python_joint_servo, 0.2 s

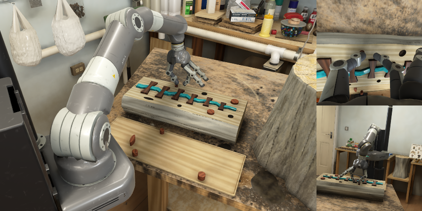R joints -48 62 -26 53 -6 80 64, 664 415 148, 8 -10 -99, 54 -83 12, 20, tips 0 -21 175, 30 125 157, 0 22 178, -30 124 157. Torso joints 843. Base. Camera -34 -510 794, 43 70 -57, 85 -52 0
arm.servo_j([-0.845, 1.089, -0.448, 0.920, -0.109, 1.401, 1.115])
arm.gripper.move(0.020)
arm.move_thumb(0.000, -0.021, 0.175)
arm.move_index(0.030, 0.125, 0.157)
arm.move_middle(0.000, 0.022, 0.178)
arm.move_ring(-0.030, 0.124, 0.157)
torso.move(0.843)
base.move(0.000, 0.000, 0.000)

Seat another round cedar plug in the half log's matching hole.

arm.servo_j([-0.859, 1.087, -0.457, 0.926, -0.125, 1.413, 1.121])
arm.gripper.move(0.057)
arm.move_thumb(0.000, -0.052, 0.179)
arm.move_index(0.030, 0.124, 0.158)
arm.move_middle(0.000, 0.028, 0.178)
arm.move_ring(-0.030, 0.125, 0.157)
torso.move(0.842)
